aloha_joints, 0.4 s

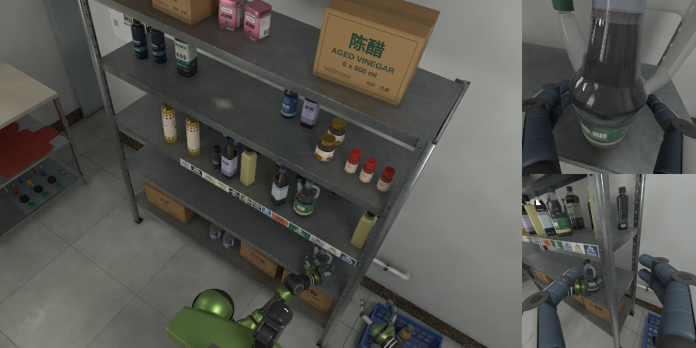R joints 36 24 137 106 -99 75, 504 -238 978, 85 53 -9, 53 -85 0, 83, tips 0 -51 146, 12 50 147, -12 50 147. L joints -17 12 103 22 -43 83, 719 57 686, 92 16 -35, 17 -99 0, 105, tips 0 62 145, 12 -61 147, -12 -61 147. Torso joints 272. Base. Camera -371 -145 2442, 59 32 -74, 55 -83 8
[-0.296, 0.203, 1.805, 0.381, -0.752, 1.444, 0.84, 0.000, 0.062, 0.145, 0.012, -0.061, 0.147, -0.012, -0.061, 0.147, 0.623, 0.417, 2.397, 1.844, -1.733, 1.307, 0.66, 0.000, -0.051, 0.146, 0.012, 0.050, 0.147, -0.012, 0.050, 0.147, 0.272, 0.000, 0.000, 0.000]

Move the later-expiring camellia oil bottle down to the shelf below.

[-0.302, 0.193, 1.821, 0.371, -0.757, 1.454, 0.83, 0.000, 0.062, 0.146, 0.012, -0.060, 0.147, -0.012, -0.061, 0.147, 0.623, 0.417, 2.397, 1.844, -1.732, 1.308, 0.66, 0.000, -0.051, 0.146, 0.012, 0.050, 0.147, -0.012, 0.050, 0.147, 0.272, 0.000, 0.000, 0.000]
